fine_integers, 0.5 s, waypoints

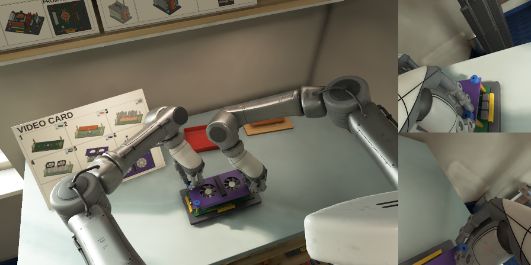R 532 -86 904, 0 0 -100, -83 -56 0, 8, tips 17 39 133, 25 63 134, 7 65 135, -11 44 64. L 605 99 904, 0 0 -100, 83 56 0, 8, tips 17 -39 133, 26 -63 135, 6 -63 135, -11 -45 63. Base. Camera 33 223 1734, 67 -19 -72, -31 -95 -3
53161,-8645,90355,27740,-14664,-33,843,1683,3942,13285,2527,6317,13432,675,6493,13505,-1066,4401,6403,60478,9904,90350,-14675,-27729,-1,801,1668,-3885,13348,2565,-6346,13490,633,-6264,13476,-1103,-4464,6282,0,0,0

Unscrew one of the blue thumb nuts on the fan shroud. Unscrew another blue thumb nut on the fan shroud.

53055,-8490,90370,31102,-4212,-89,0,1684,5545,12686,2418,5760,13301,580,5567,13077,-1068,4579,6010,60352,10032,90365,-4236,-31110,-35,0,1658,-4630,13159,2465,-6046,13390,634,-5964,13376,-1104,-4596,5986,7,4,5
